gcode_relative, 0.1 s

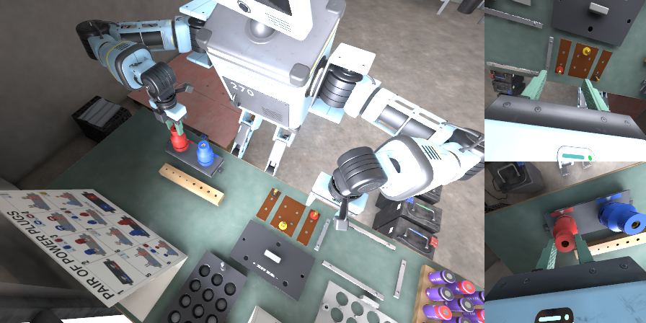R 344 -185 127, 0 0 -100, 5 100 0, 35. L 376 359 173, 0 -2 -100, 0 -100 2, 68. Base. Camera 686 270 754, -47 -25 -85, -51 86 3

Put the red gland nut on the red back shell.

T1 G91 G1 X0.0 Y0.0 Z-0.9 A0.0 B0.0 C0.0 S0.0
